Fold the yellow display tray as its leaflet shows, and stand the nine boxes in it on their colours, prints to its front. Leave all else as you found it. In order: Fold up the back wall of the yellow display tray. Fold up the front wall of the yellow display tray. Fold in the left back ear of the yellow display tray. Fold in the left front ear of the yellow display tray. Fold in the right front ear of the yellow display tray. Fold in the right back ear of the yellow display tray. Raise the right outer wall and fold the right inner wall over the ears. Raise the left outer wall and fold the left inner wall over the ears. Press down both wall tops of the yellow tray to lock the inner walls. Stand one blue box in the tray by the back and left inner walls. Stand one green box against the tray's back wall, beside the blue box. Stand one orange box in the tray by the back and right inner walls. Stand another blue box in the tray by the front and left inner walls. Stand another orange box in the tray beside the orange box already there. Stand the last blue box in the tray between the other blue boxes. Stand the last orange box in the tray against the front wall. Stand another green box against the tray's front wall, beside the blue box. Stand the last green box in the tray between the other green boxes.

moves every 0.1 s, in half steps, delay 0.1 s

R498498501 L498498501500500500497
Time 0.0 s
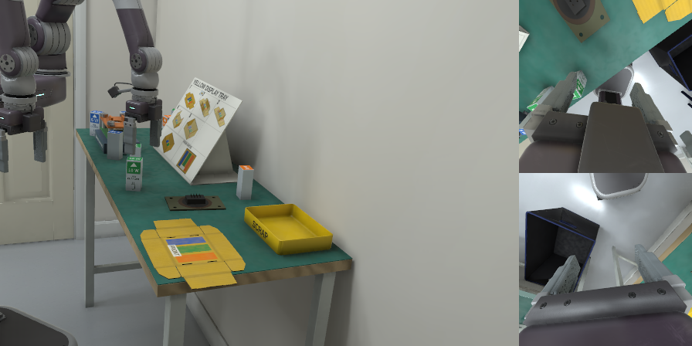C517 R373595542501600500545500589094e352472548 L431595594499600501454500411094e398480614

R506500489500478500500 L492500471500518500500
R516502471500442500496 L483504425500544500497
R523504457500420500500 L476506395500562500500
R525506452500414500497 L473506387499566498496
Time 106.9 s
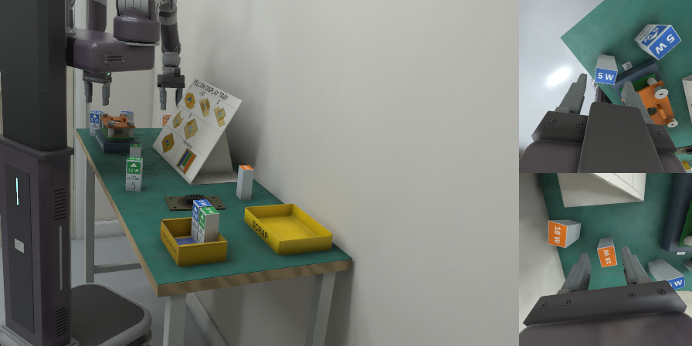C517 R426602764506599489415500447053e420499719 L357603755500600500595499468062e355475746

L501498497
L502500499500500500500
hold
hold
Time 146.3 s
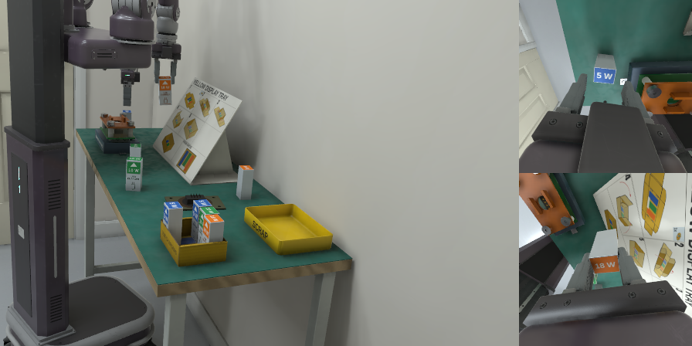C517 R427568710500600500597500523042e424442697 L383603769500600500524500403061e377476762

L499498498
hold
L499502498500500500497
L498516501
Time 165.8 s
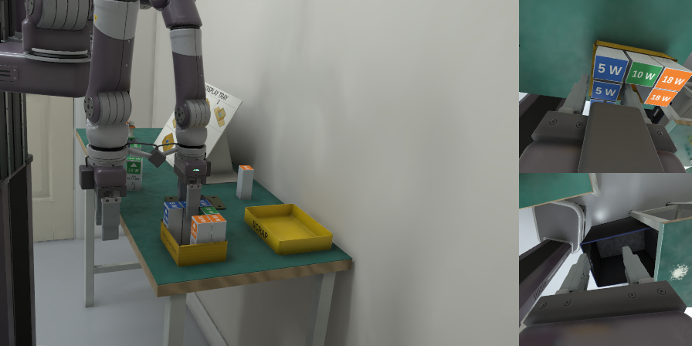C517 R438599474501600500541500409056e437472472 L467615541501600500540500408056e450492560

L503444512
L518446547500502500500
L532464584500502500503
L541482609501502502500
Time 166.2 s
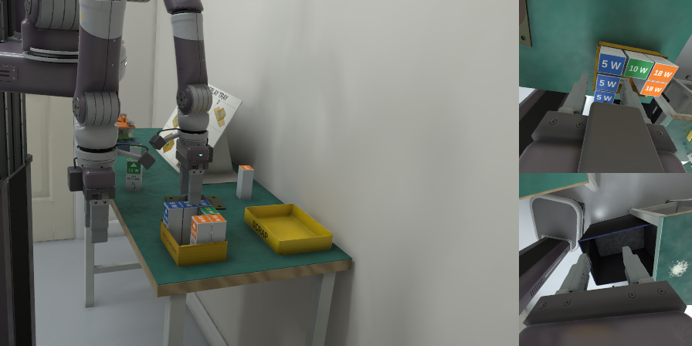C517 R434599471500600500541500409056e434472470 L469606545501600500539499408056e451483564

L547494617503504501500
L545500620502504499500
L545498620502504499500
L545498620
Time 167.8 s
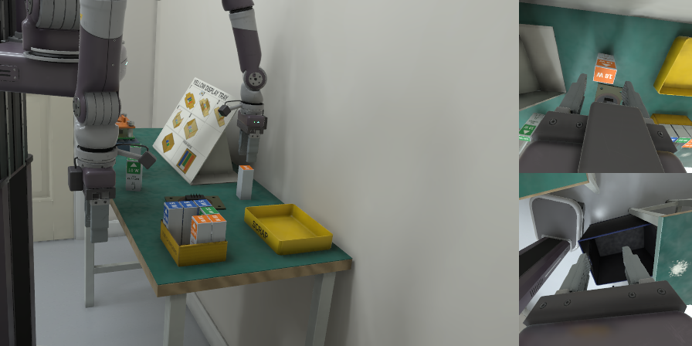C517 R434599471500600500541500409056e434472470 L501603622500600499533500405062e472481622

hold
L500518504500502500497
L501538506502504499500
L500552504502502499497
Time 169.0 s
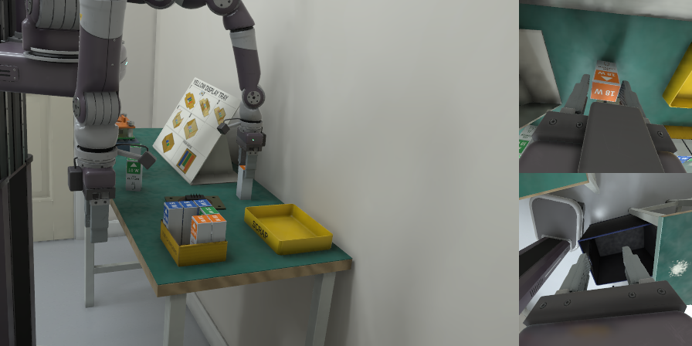C517 R434599471500600500541500409056e434472470 L501616623500600500531500405053e475493622

L498500501500500500497
hold
L498498501500500500497
hold
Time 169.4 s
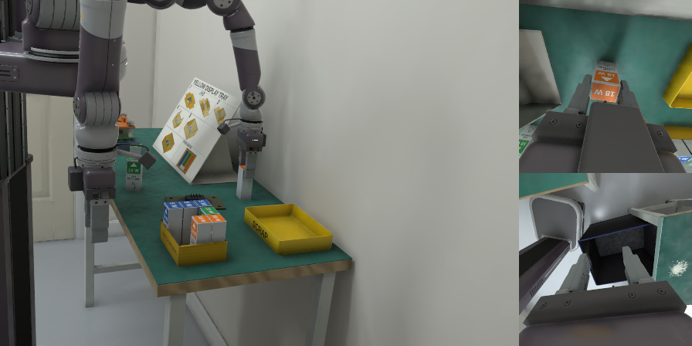C517 R434599471500600500541500409056e434472470 L501616623500600500531500405047e475493622

L499498503499500498497
hold
L498498501500500500497
hold
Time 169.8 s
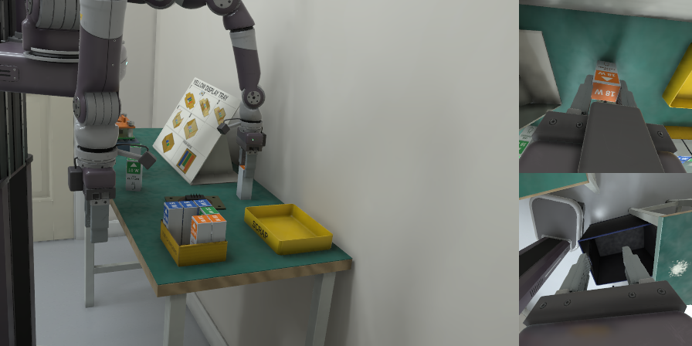C517 R434599471500600500541500409056e434472470 L501616623500600500531500405042e475493622

L498498501500500500497
hold
L497498503500500500497
hold
hold
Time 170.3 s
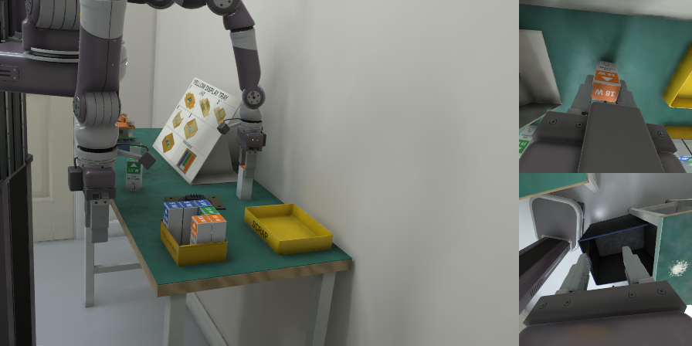C517 R434599471500600500541500409056e434472470 L501616623500600500531500405041e475493622

L493452483500520500500
L486406463500542500500
L479396442500564500500
L473408422500584500500
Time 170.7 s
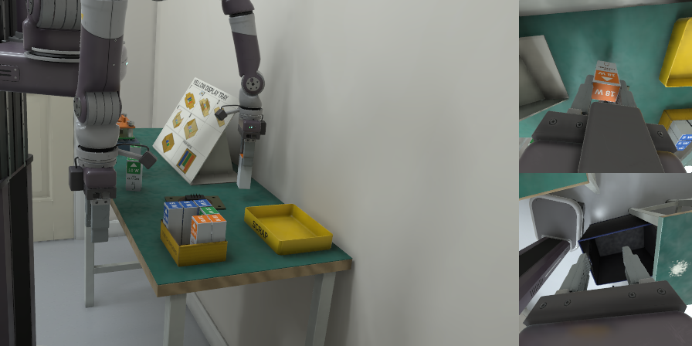C517 R434599471500600500541500409056e434472470 L500603618501600500510500401041e473484619

L471426412501592502500
L470442406501594502500
R499498503 L466464397501594502500
L462480388499594503500
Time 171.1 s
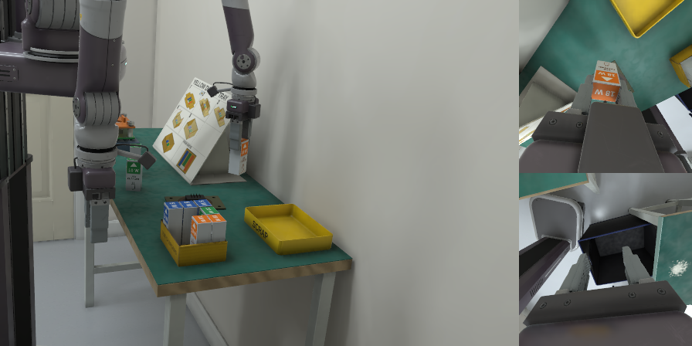C517 R434599471500600500541500409056e434472470 L494589598501600501445501416041e466468606

L461490384499594503500
L461492384498594501500
L461492384498594501500
L461494384500594500500
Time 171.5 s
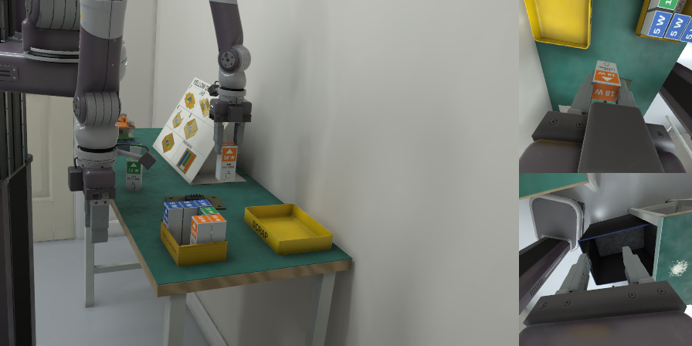C517 R434599471500600500541500409056e434472470 L487587577500600501407501463041e460466589

L461496384500594500500
L459496385498594501500
L461496384498592501500
L460498382498592501500
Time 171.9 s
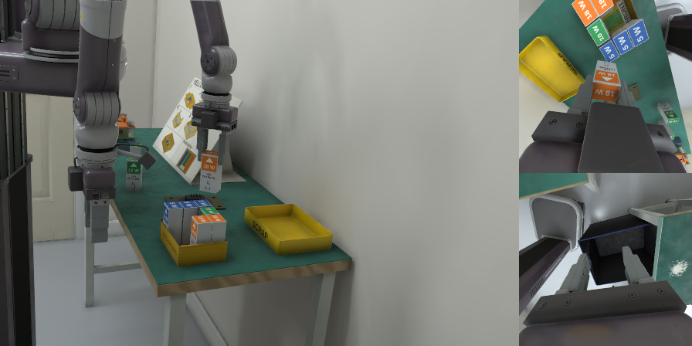C517 R434599471500600500541500409056e434472470 L478586548500600501408500540041e452468573

L461500384498594501500
L462500388498590501500
L468506411498562501500
L478512440498534501500
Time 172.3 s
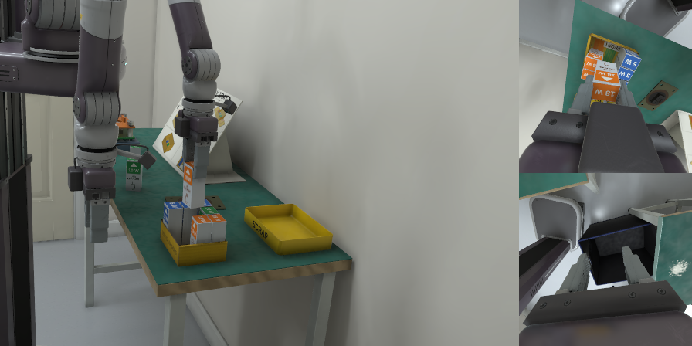C517 R434599471500600500541500409056e434472470 L470586524500600501452499587041e443474560

L488508472
L495502493497504499500
L498498501
hold
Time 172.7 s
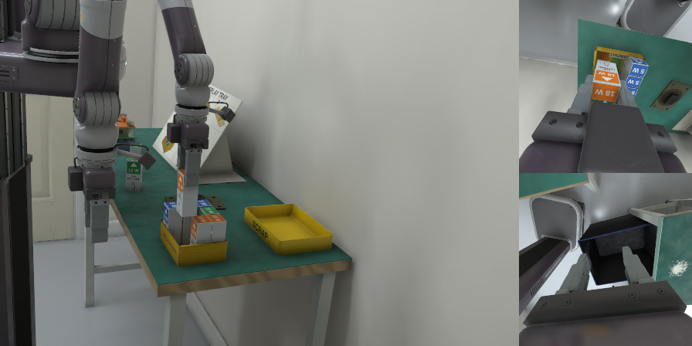C517 R434599471500600500541500409056e434472470 L468588518500600500460500592041e441479556

hold
L500502500499500503500
L500508500497500503500
L501516502
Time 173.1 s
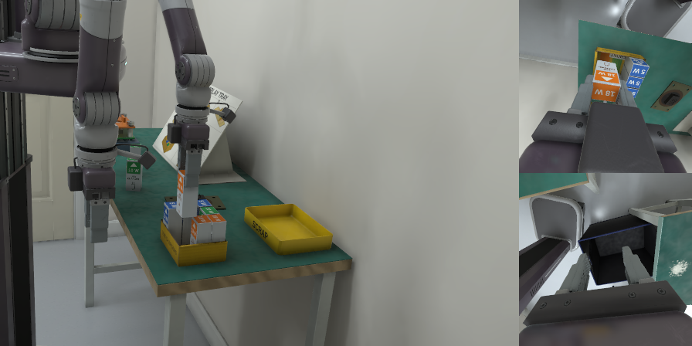C517 R434599471500600500541500409056e434472470 L468589518499600500460500592041e441479557

L499528503
L499546503500500500500
L496562502
L498568501
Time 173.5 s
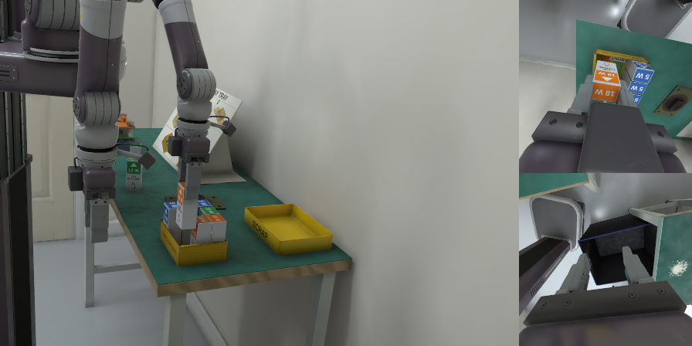C517 R434599471500600500541500409056e434472470 L469597518498600499460500592041e442485556

L497566499
L498560496
L498552494
L497536497
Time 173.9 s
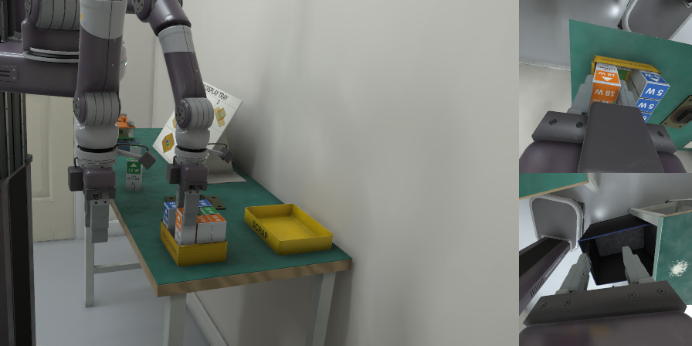C517 R434599471500600500541500409056e434472470 L469611517498600500460500592041e443499554

L498516501
L499504503
L499500503
hold
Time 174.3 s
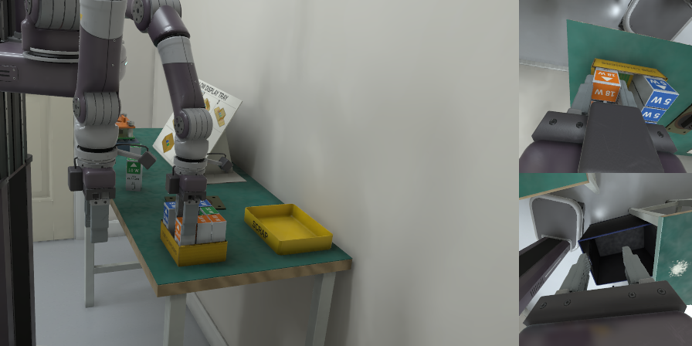C517 R434599471500600500541500409056e434472470 L469615517498600499460500592041e443504554

hold
L498498501500500500515
hold
hold
L497498503
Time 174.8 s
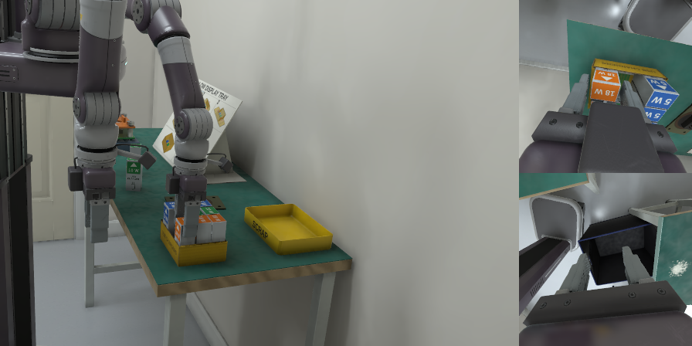C517 R434599471500600500541500409056e434472470 L469615517498600499460500592056e443504554

hold
hold
L499480503
L498448501
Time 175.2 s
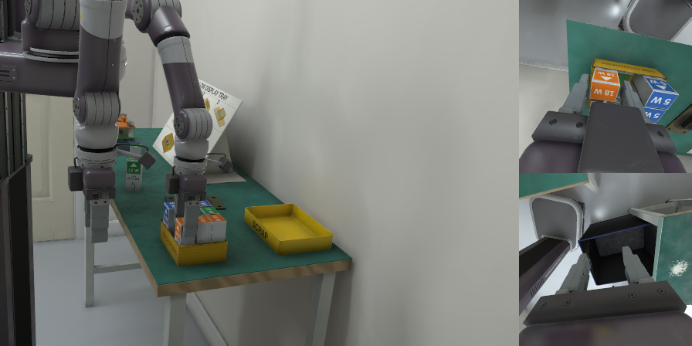C517 R434599471500600500541500409056e434472470 L469615517498600499460500592056e443504554

R518498521500494500500 L491436524500494500500
R551500556500484500500 L474450566500484500500
R573500584500476500500 L461472602500476500497
R576498595500474500500 L458486619501474502500
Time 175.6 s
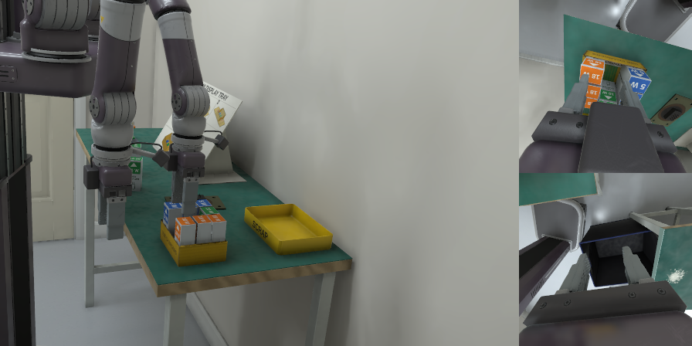C517 R442600478500600500548500412056e441473475 L465604526499600498453501588055e444489556

R568498601500472500500 L456494624503472501500
R557500606501472497500 L455496622503470501500
R544500605501474497500 L462496619503472501497
R531500602502476499500 L477496613503474501500
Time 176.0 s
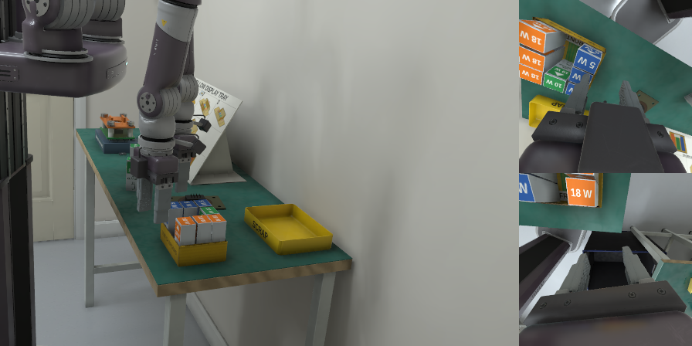C517 R457600500500600499565500424056e458473497 L457603552499600499435500576050e446478563

R522500602502478499500 L488498612502474499500
R513500610501476497500 L501498622502472499500
R504500620501474497500 L509498631500472500500
R497500623502472499500 L508498634500472500500
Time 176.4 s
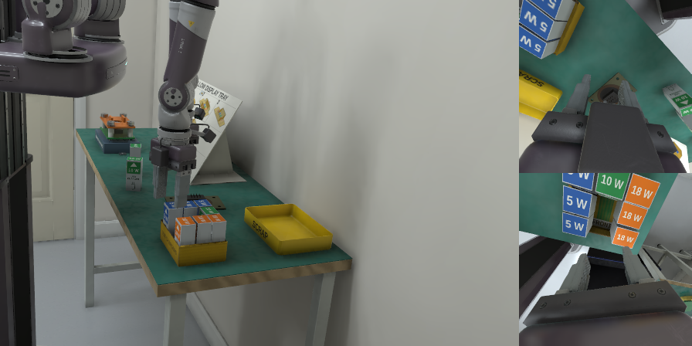C517 R461600524500600499577499436056e464473521 L456602576499600499421500562050e447475580

R494500622502472499500 L504498634503470501496
R491500620502474499500 L498498632504470500500
R486500619503474501500 L491498630504470498500
R481500617503474501500 L489498629502470499500
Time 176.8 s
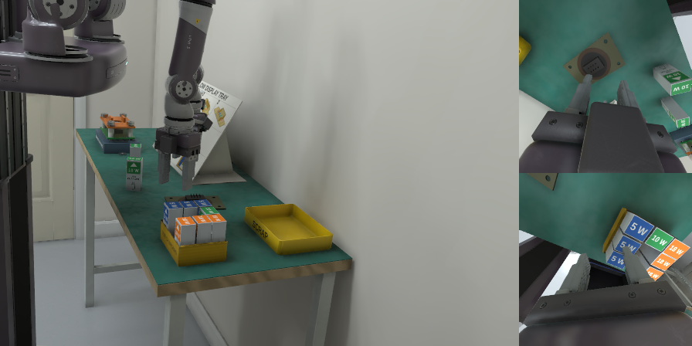C517 R460601551500600499588499453056e460474548 L458601604499600499410499543046e447475604

R477500617502472499500 L485498631502470499497
R470500616502472499500 L476498630504470498500
R469500609502474499500 L471498619504472498500
R479500581502482499500 L469500585503480501500e512496578
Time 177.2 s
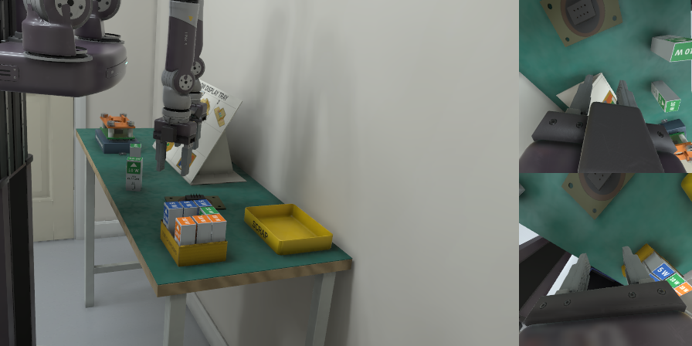C517 R454601576500600500596500472056e449475568 L455600632499600499402500522043e443474627

R486498554500488500500 L471500554503486501500
R489498540500490500500 L475500539502490499500
R486500539502490499500 L477500536502490499500
R485500541502490499500 L477498538502490499500
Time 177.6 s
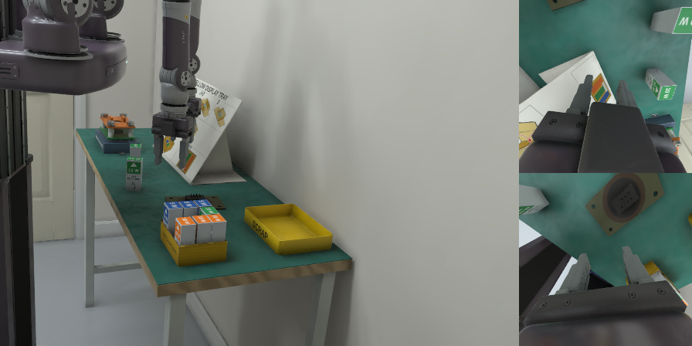C517 R451601589500600500598500481056e443476577 L450600644499600499401499511043e442474639

R485500557500488500500 L466498552500486500497
R487500586500482500500 L444496577500478500500
R491500609502476499497 L420496587500472500500
R496500617502474499500 L407496586502472499500
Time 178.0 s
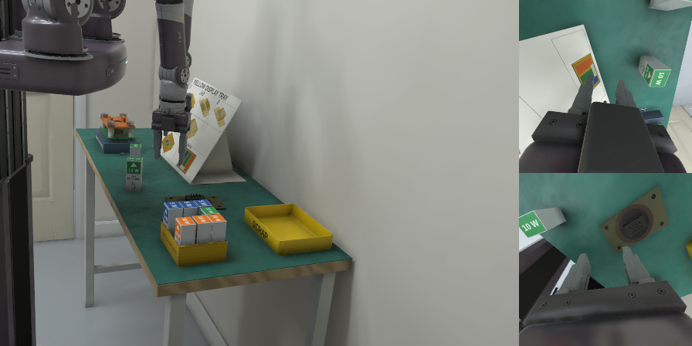C517 R449602604500600499600500493056e437478583 L441600658499600499400499498040e437473651

R502500610502476499500 L398494577502470499500
R504500585503484501500 L389492566501470502500
R505500552503492501500 L394492552501474502497
R502498521 L414492542503482501500e416502508
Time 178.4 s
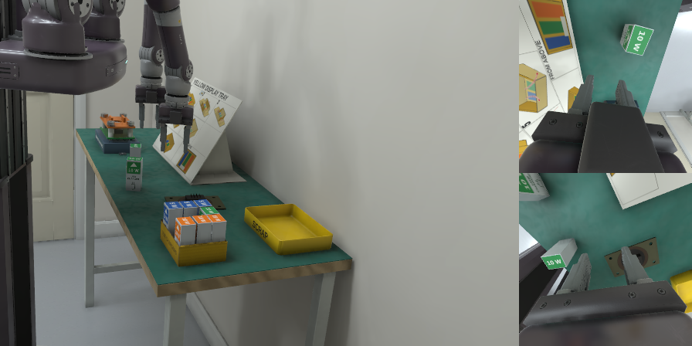C517 R449602626500600500600500508053e433486591 L419600674500600499403500476038e419473666

R502498504 L441494530503488501500e441504489
L472494516e470504480
Le489502485
hold
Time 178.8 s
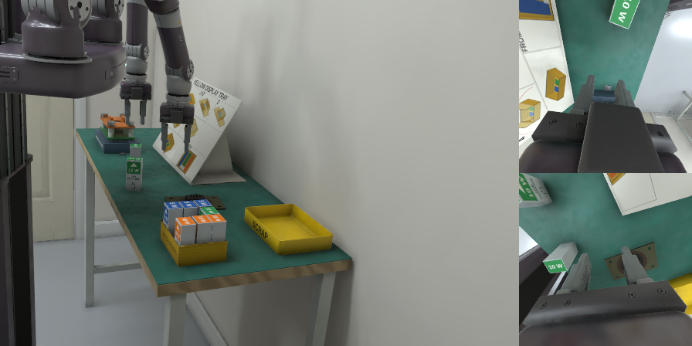C517 R449602628500600500600500509053e432488591 L409599679500600500405500469037e406473668

hold
hold
hold
hold
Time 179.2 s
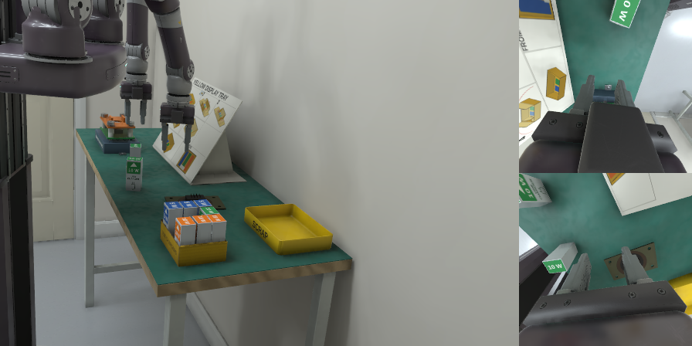C517 R449602628500600500600500509053e432488591 L409599679500600500405500469037e406473667

hold
hold
R500498496 L500500496
R500500496
R500500496 L500498496
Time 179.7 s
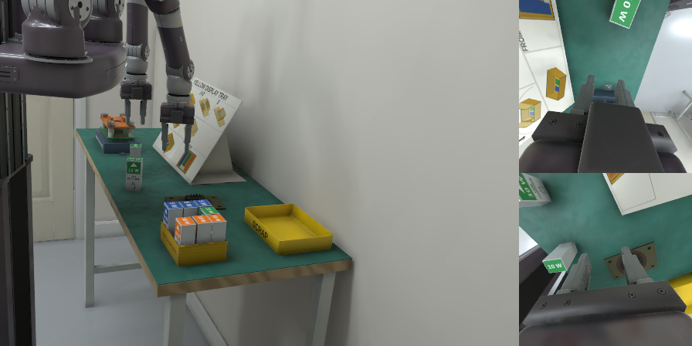C517 R449602627500600500600500509053e432488591 L409599679500600500405500469037e406473667

hold
hold
hold
B494503502
B482509506
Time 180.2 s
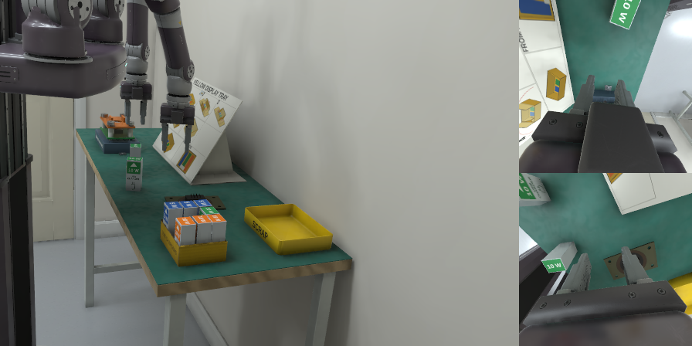C517 R449602627500600500600500509053e432488591 L409599679500600500405500469037e406473667

B468515511
B457519515
B451522518
B451523518
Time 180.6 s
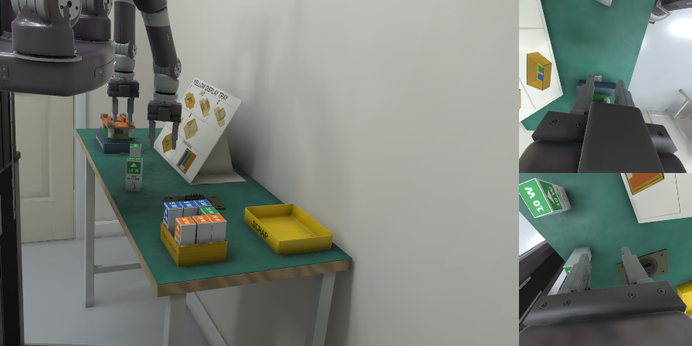C517 R436602634500600500599500511053e419487598 L394599684499600500406500466037e390473673

B456521516
B465516512
B479510508
hold
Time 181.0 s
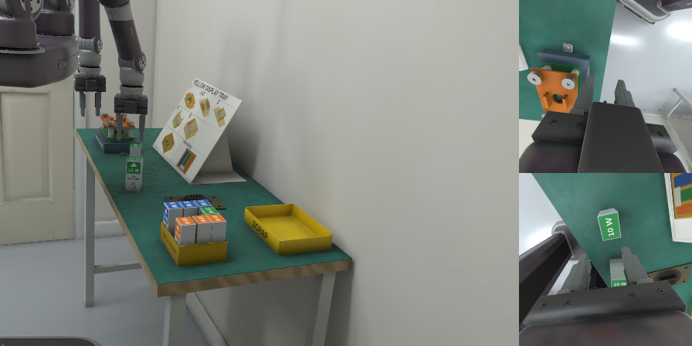C517 R413602644501600500599499516053e398488607 L369599692501600500407501462037e366472680

hold
hold
hold
hold
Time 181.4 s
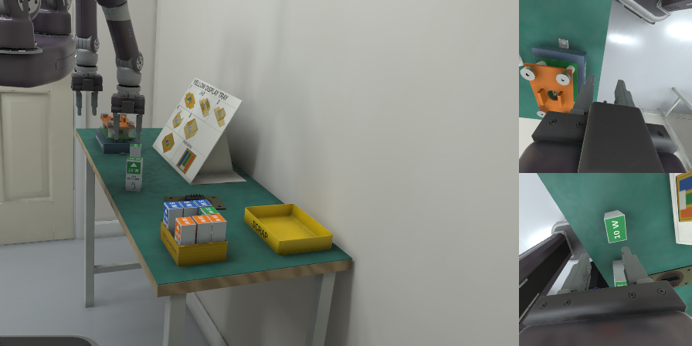C517 R411602645500600500599500517053e396488608 L366599693500600500408500461037e364472681

hold
hold
hold
hold
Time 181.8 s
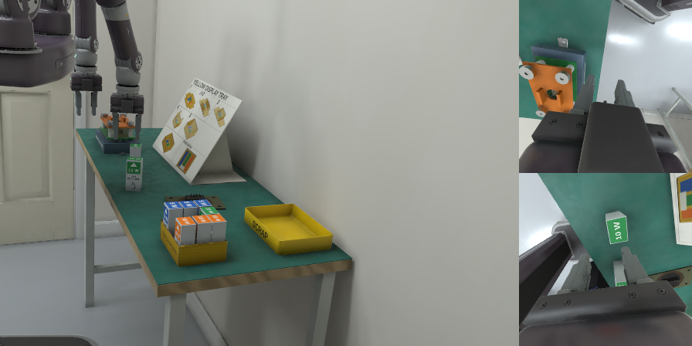C517 R410602646500600500599500517053e396488608 L365599693500600500408500461037e364473681

hold
R507498510
R511498521
R515498524500498500500
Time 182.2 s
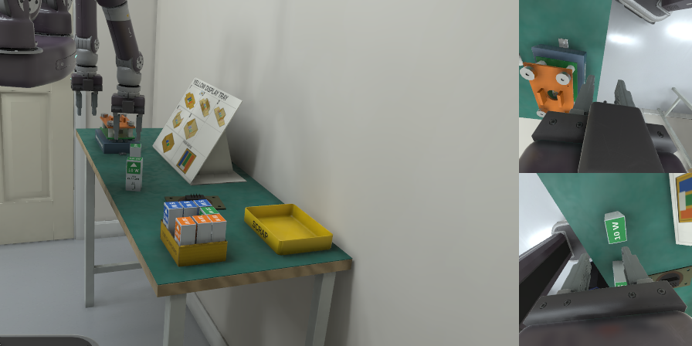C517 R411602646500600500599500517053e396488608 L366599693500600500408500461037e364473681

R516498526
R517496525
R514496522
R507498512
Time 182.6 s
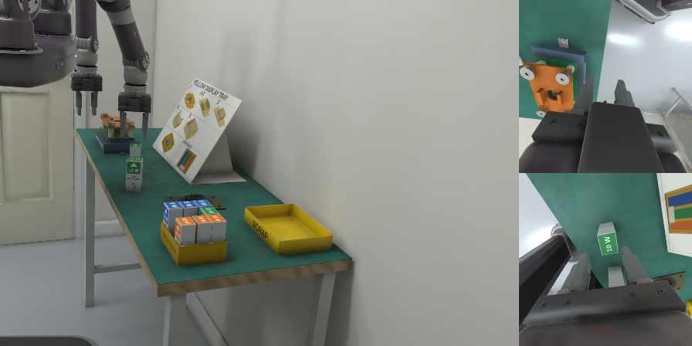C517 R414602653500600500598500518053e398492609 L366599693500600500408500461037e364473681

hold
hold
R499498498
R499502498500498500497
R497516499
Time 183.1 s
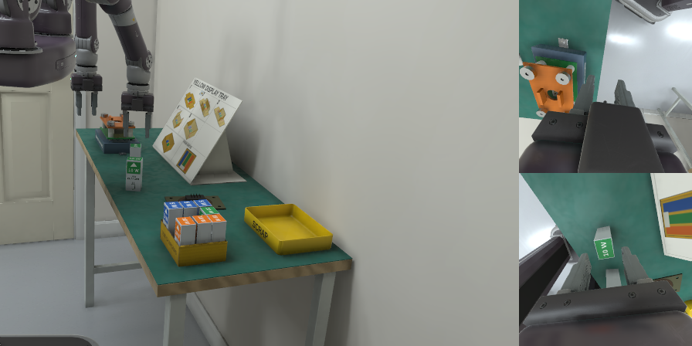C517 R416602654500600500598500518053e398494610 L366599693500600500408500461037e364473681

R497534499500498500497
R497550499
R499556498500500500497
R499538498
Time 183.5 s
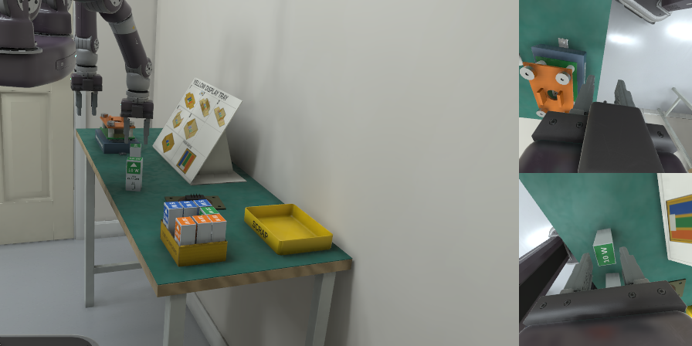C517 R415609655500600500598500519047e398501611 L366599693500600500408500461037e364473681

R499516498502500499497
hold
hold
hold
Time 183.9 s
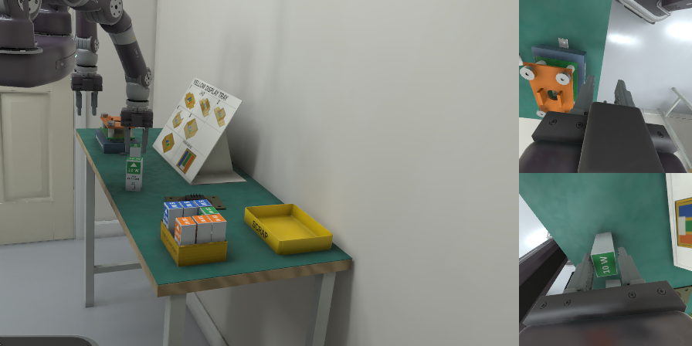C517 R415614655500600500598500519041e398506611 L366599693500600500408500461037e364473681

R499498498500500500497
hold
R499498498500500500497
hold
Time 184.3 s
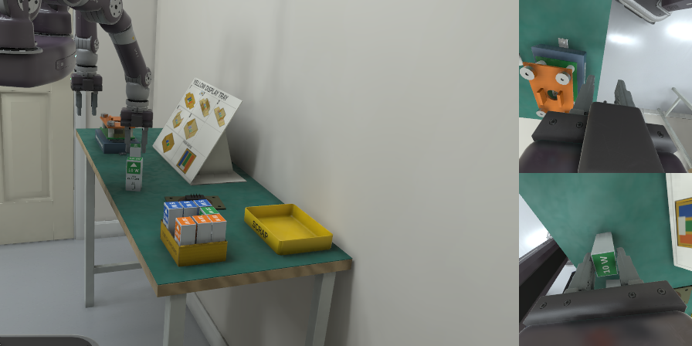C517 R415614655500600500598500519038e398506611 L366599693500600500408500461037e364473681

R499498498500500500497
hold
R501500497500500500497
hold
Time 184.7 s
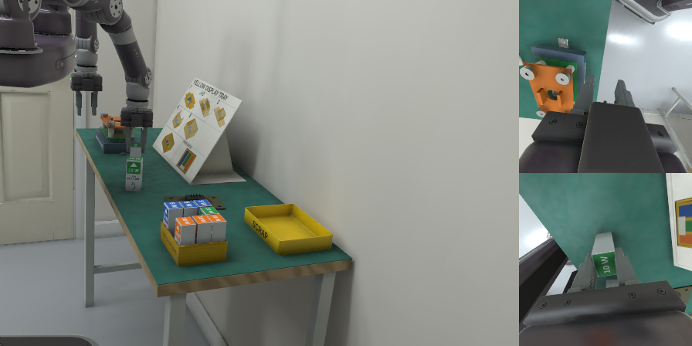C517 R415614655500600500598500519033e398506611 L366599693500600500408500461037e364473681

R498500496500500500497
hold
hold
R505452481496484502497
R514408461493464503500
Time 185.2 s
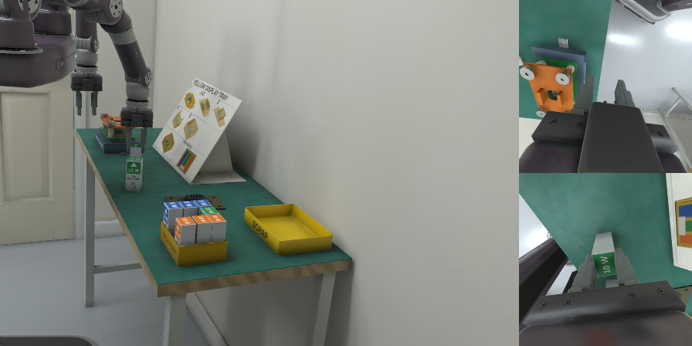C517 R415614655500600500598500519032e398506611 L366599693500600500408500461037e364473681

R523394442494444507500
R527406423493426509500
R532416412494416511500
R535430404495414513500
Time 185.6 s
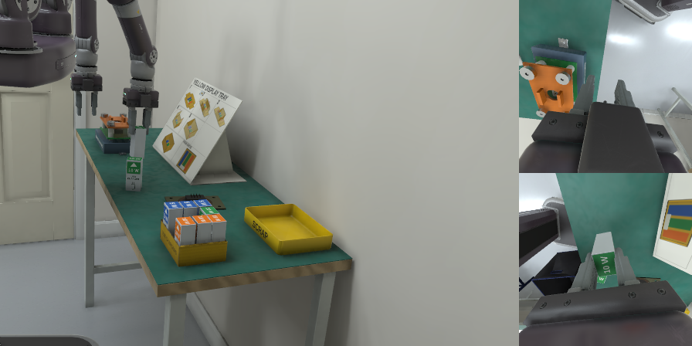C517 R420595643497600495583505556032e402484605 L366599693500600500408500461037e364473681

R538454396496414515500
R541476388496414517500
R541490384499416518500
R543494383503418518500
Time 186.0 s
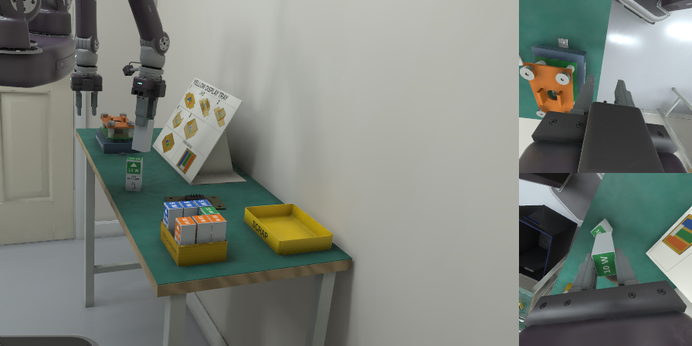C517 R428585621492599490532512594032e409471594 L366599693500600500408500461037e364473681

R543496383508418518500
R543498383512418517500
R543498383515418513500
R542496386516418511500
